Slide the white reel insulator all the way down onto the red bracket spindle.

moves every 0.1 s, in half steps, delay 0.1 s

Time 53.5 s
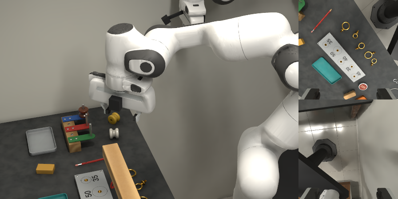C533 R542707677497600499483501599080e663650684 L482715556498600505592503462080e595646514

hold
L498506511501506502500
L494516532499512504500
L490530552499518504500
L487538566500524506500
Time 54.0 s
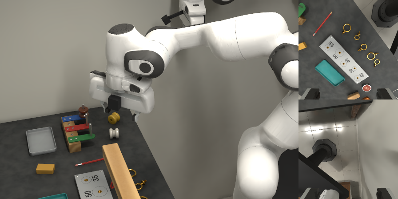C533 R542707677497600499483501599080e663650684 L481717561497600505590505456080e593646514

R500500500 L484544575498526507500
L485548586498526507500
L484550590499528509500
L482552589499528509500
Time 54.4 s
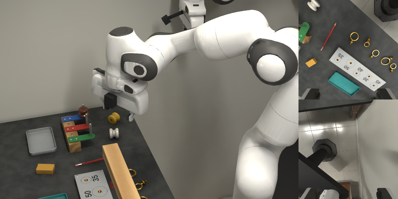C533 R542707677497600499483501599080e663650684 L477727578493600504579508439080e583644518

L482552589499526509500
L483554586499526509480
L483554586499526509500
L483556586498526507500
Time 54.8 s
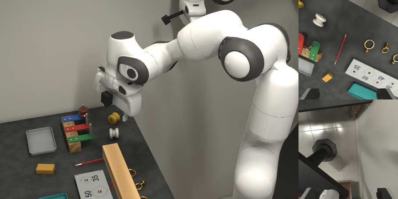C533 R542707677497600499483501599080e663650684 L474739597488599504564511424080e568645524

L483558586498526507500
L482558584499526509500
L483560584497528510500
L482562582497526510500
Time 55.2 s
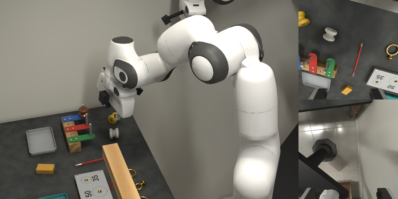C533 R542707677497600499483501599080e663650684 L470751616484599505547512412060e551650532

L483562574497526510500
L484560565496526508500
L486556551496526508500
L488552538497526510500
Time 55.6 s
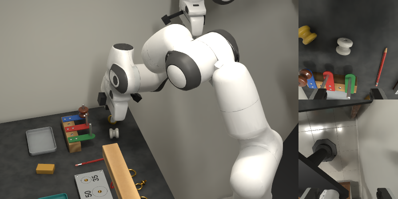C533 R542707677497600499483501599080e663650684 L467764631480598505528511405060e537660541

L491542524497522510500
L494532513496518506500
L496518506
L500508500501504502500
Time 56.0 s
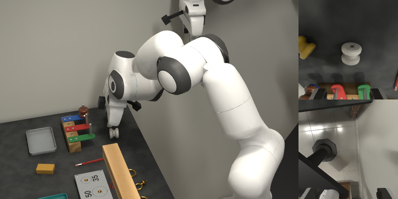C533 R542707677497600499483501599080e663650684 L465773636476597505512508401060e532666547

hold
hold
hold
hold
L503516501
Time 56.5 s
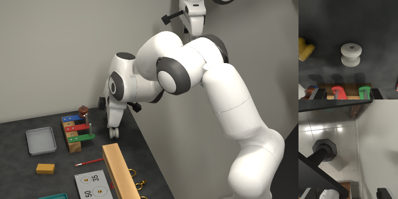C533 R542707677497600499483501599080e663650684 L465773636475597506511509401060e531666547

L507536502500502500500
L509554501500504500500
L508556499500504500500
L504552501500504500500
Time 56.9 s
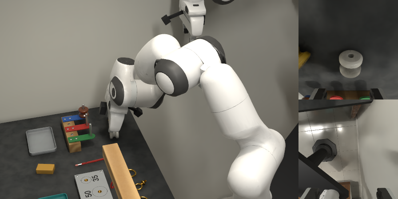C533 R542707677497600499483501599080e663650684 L466780636475597506510509401060e530669549

L499542503
L498530501
L498518501e491512503
L498510501e493506498
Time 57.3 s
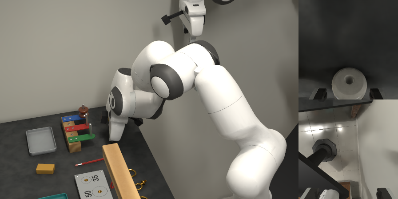C533 R542707677497600499483501599080e663650684 L467790637476597507508509401060e527673552

Le497502499
hold
L500498500500500500460
L500500500500500500460
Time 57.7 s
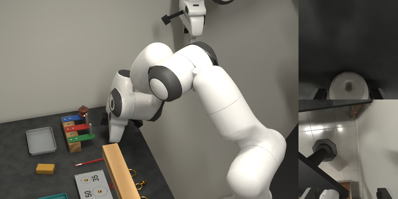C533 R542707677497600499483501599080e663650684 L467791637475597507508509401060e526674552

L500500500500500500460
hold
L500500500500500500461
hold
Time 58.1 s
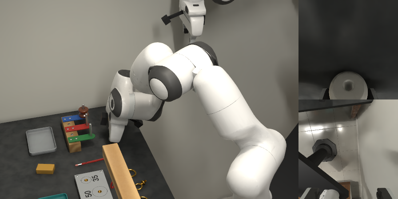C533 R542707677497600499483501599080e663650684 L467791637475597507508509401039e526674552

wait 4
L500484500
L500464500499500503500
L500438500499502509500
L500424500498506518500
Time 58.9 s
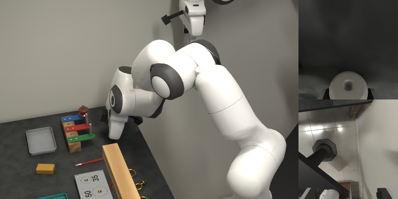C533 R542707677497600499483501599080e663650684 L466786637474596506507509401039e527672551

L497416499495510527500
L498420501490512533500
L496436501489512536500
L496456501488514534500
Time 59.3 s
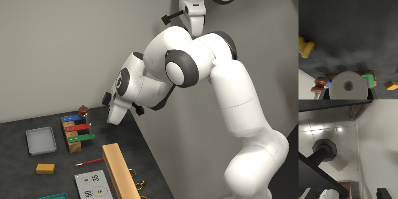C533 R542707677497600499483501599080e663650684 L466768637454589505498505400039e537663549

L497478499478532522500
L500492500465552510500
L500500500457564504500
L501502502450572502500
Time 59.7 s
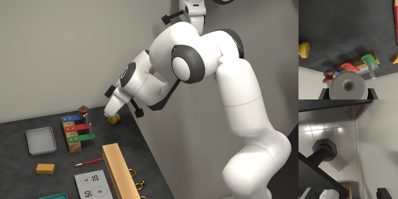C533 R542707677497600499483501599080e663650684 L466764636443582504468483407039e542661549

L500500500448574503500
L500500500451576504500e488502489
L500500500451576504500
L500500500448576503500
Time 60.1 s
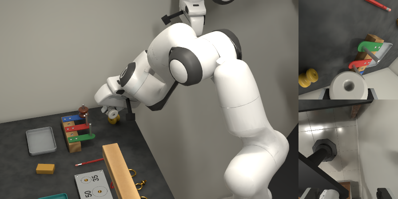C533 R542707677497600499483501599080e663650684 L466764636443582505426452453039e540661547

L500498500446576504500
L500498500449576505500
L500500500448576503500
L500500500448576503500
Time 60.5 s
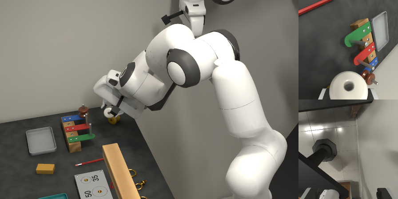C533 R542707677497600499483501599080e663650684 L466764636444583505420444523039e538661546

L498498501448578503500
L500500500449576505500
L500500500455568505500
L500500500461558505500
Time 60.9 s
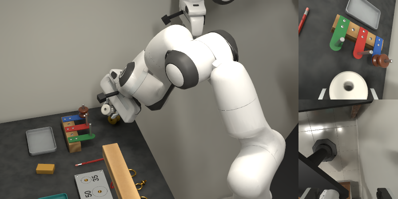C533 R542707677497600499483501599080e663650684 L466764637444583505454464582039e537661545

L492498501472536516500
L482498504483516529500
L473498507486508534500
L462498507486508534500
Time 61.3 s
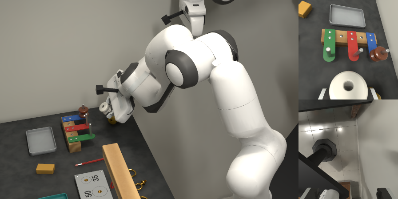C533 R542707677497600499483501599080e663650684 L463764637433574503480478595039e537662547

L455498509487508536500
L451502511485506537500
L449504511485506537500
L449508511485506535500
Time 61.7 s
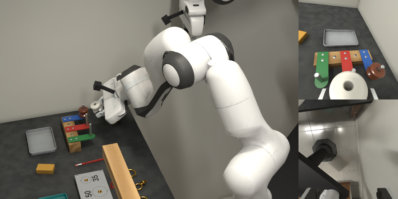C533 R542707677497600499483501599080e663650684 L453764639416554500491485598039e536666553

L455508509485504535500
L465508510485502535500e489534529
L477506508487502530500
L486504503491502522500
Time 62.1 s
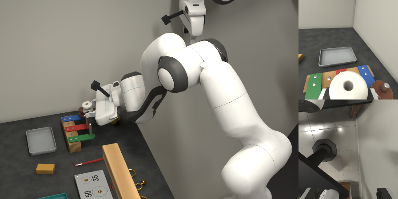C533 R542707677497600499483501599080e663650684 L444766641405532498496495600039e533674560

hold
L500500500
L500500500500500500500
hold
L500500500498500501500
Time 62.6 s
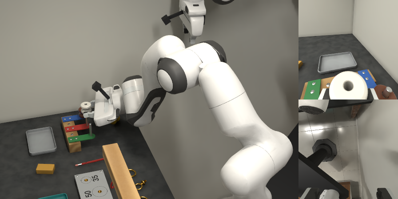C533 R542707677497600499483501599080e663650684 L442766642403525498497498600039e533677562

L498504501
L498510501498500501500
L500512500
L500510500498502501500
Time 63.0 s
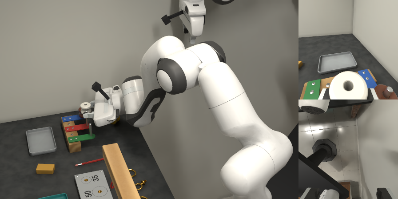C533 R542707677497600499483501599080e663650684 L442767642403524498497499600039e533677563

L500508500
L500510500
L500516500
L500524500
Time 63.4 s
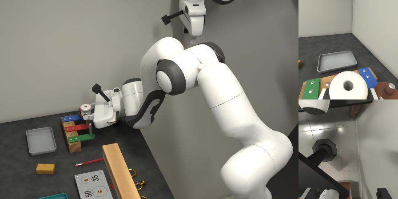C533 R542707677497600499483501599080e663650684 L442769642403524498498500600039e532678563

L500528500
L498528501
L498530501
L500530500
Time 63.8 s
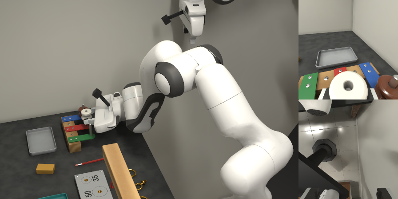C533 R542707677497600499483501599080e663650684 L442775642403524498498500600039e531682565

L500526500
L500524500
L500516500
L500510500
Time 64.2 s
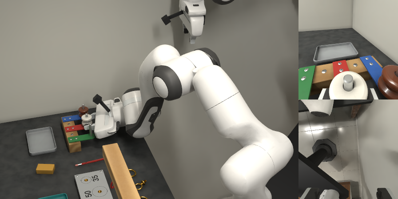C533 R542707677497600499483501599080e663650684 L442781642403524498498500600039e530685567

hold
hold
L500502500500500500514
hold
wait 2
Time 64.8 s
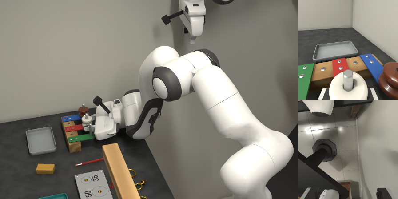C533 R542707677497600499483501599080e663650684 L442782642403524498498500600039e530686568

hold
hold
L500496500
L508488499
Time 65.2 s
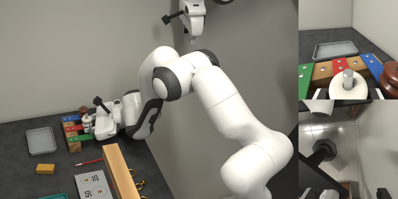C533 R542707677497600499483501599080e663650684 L442782642403524498498500600053e530686568

L517478500
L528464503
L537450502
L540438501
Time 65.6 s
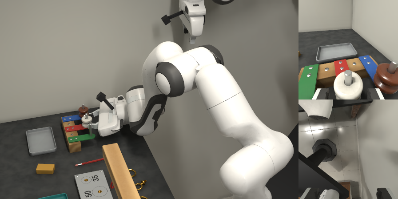C533 R542707677497600499483501599080e663650684 L447776642403524499498500600053e532682566

L540432501
L532440502
L524454502
L513478500
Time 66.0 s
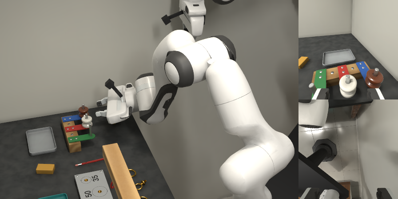C533 R542707677497600499483501599080e663650684 L455763642403524499499500600053e539672562

L504492499
hold
hold
hold
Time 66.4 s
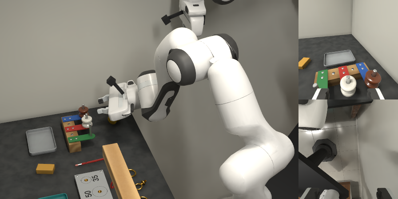C533 R542707677497600499483501599080e663650684 L456761642403524498498500600053e540670561

hold
hold
hold
hold
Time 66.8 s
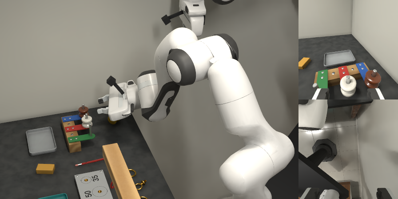C533 R542707677497600499483501599080e663650684 L456761642403524498498500600053e540670561

hold
hold
hold
hold
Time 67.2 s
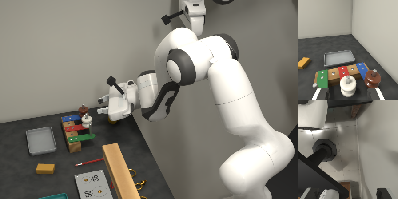C533 R542707677497600499483501599080e663650684 L456761642403524498498500600053e540670561

done
